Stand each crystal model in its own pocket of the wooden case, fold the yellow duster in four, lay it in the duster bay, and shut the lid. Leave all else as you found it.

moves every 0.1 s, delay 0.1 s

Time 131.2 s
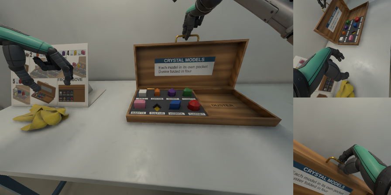C531 R547506384505586550509450586000t515537624i524552625m506553625r490541557l478540552e572521273 L433528315500600500423500436049t516485625i524421625m506422626r490459566l479461560e376528245 E506505

Rm499497499r500501499l500501499
R499497498
hold
Rr499501499l500501499 B496500500
B483500500
B467500500
Rt501507498i498494498r500501500 L499496494 B456500500
Rt500504499m500498498 B455500500
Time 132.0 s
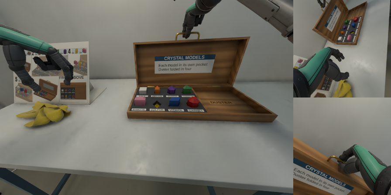C531 R546506384505587550509450586000t516543622i524552625m506551624r490542556l478542551e571521269 L433528315500600499423499436049t516485625i524421625m506422626r490459566l479461560e376528241 E506505

B463500500
Rt501508498i499496499m500498499 B479500500
R500497502t501509497i499497499
hold
Rt501510496
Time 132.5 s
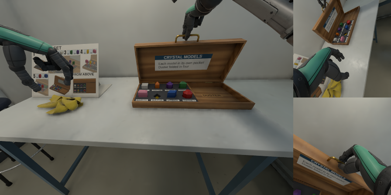C531 R546505384505586550509449586000t515539624i523550625m506550624r490543556l478542551e572521273 L433528315500600500423500436049t516485625i524421625m506422626r490459566l479461560e376529245 E506505

R500497497t501510497
Ri500496499m500498499
R500497498
hold
hold
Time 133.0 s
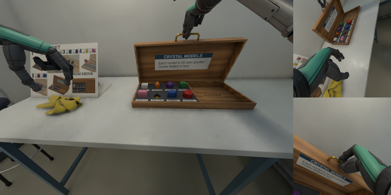C531 R546505384505586550509450586000t515540624i524551626m506550624r490543556l478542551e571521273 L433528315500600500423500436049t516485625i524421625m506422626r490459566l479461560e376528245 E506505

R499497491501500500500
R498498483502500500500
R497501471503500500500
R496504460504500499500
R495510452503500499500
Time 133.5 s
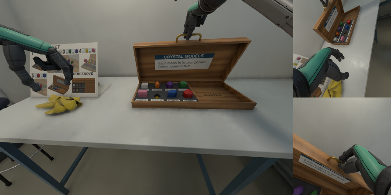C531 R546506375505584553509446584000t515540624i524551626m506550624r490543556l478542551e579525271 L433528315500600500423500436049t516485625i524421625m506422626r490459566l479461560e376528245 E506505

R495515450503499500500e536519484
R495521450502499500500e533519482
R494526452501499500500e529519482
R494531455501500500500e526519481
R495535458502500499500e523520481
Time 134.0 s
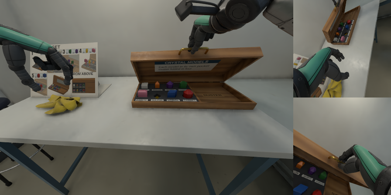C531 R543521349506581559509441580000t515540624i524552626m506551624r490543556l478542551e600539261 L433528315500600500423500436049t516485625i524421625m506422626r490459566l479461560e376528245 E506505

R495537463e522519480
R496539467501499500500e518519481
R496538472501499500500e515517482
R496537477501500499500m500495497e513516484
R497532482501500499500e509513487
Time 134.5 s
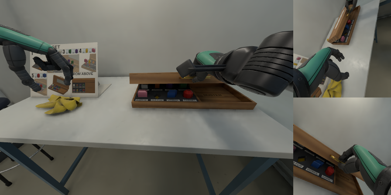C531 R542542334506578562508437578000t515540624i525553626m506552625r490543556l478542551e610549250 L433528315500600500423500436049t516485625i524421625m506422626r490459566l479461560e376528245 E506505

R497528486e507512489
R498522490501499500500e505510491
R498518492e504508493
R498515493e502506496
R498512494500500500500e501504497
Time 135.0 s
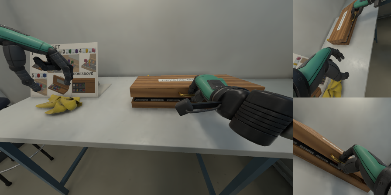C531 R541555329506577564508436577000t515540624i525553626m507553625r490543556l478542551e612554245 L433528315500600500423500436049t516485625i524421625m506422626r490459566l479461560e376528245 E506505

R498509495e501503497
R498507496
R498506496m498492496
R498505497
R498503497
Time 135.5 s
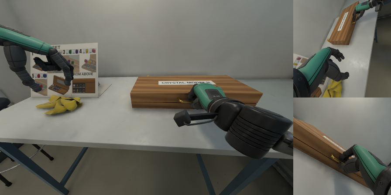C531 R541560329506577564508436576000t515540624i525553626m506553625r490543556l478542551e613557244 L433528315500600500423500436049t516485625i524421625m506422626r490459566l479461560e376528245 E506505

R498501497
R499501497t501508497i497492497
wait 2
Rt501505498i498490497
R500497498500500500500
hold
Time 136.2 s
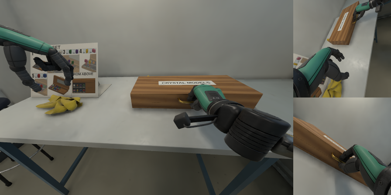C531 R541561329506577564508436576000t515542623i525555627m505553625r490543556l478542551e613557244 L433528315500600500423500436049t516485625i524421625m506422626r490459566l479461560e376529245 E506505

hold
hold
R499500498i497492497m500494496
Rt500503499i499497499m500497499
Rt500499500i500501500m500501500
Ri500501500m500501500
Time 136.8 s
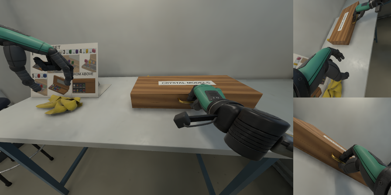C531 R541560329506576564509436576000t515541623i525555627m505553625r490543556l478542551e613557244 L433528315500600500423500436049t516485625i524421625m506422626r490459566l479461560e376528245 E506505

Rt500498500i500501500m500501499
Rt500497500i500501500m500501499
Rt500495500i500504499m500504499
Rt500490501i499511499m500509499r500498504l500499501
Rt500492501i498512499m500510500r500499504l501498505
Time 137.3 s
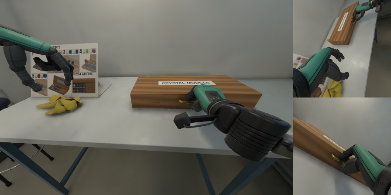C531 R541560329506577564508436576010t515534624i525561626m505559625r490542557l478542551e613557244 L433528315500600500423500436049t516485625i524421625m506422626r490459566l479461560e377529245 E506505

Rt500495501i498505499m501507500r500498507l501497505
Ri499499499m501502500l501499506
Rm501502501r500499505
Ri500498500r500500502l500500503
Rr500500502
